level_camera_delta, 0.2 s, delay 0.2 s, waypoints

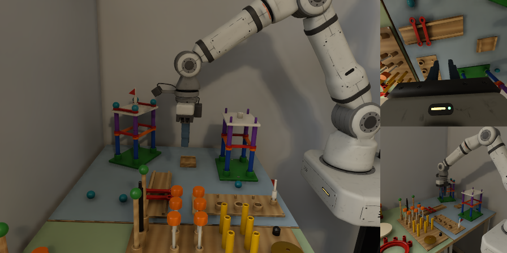R -3 283 779, 1 100 0, 6 0 100, 23. Camera 433, 1 29 96, 100 -4 0

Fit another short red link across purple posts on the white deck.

R435574451500492501500
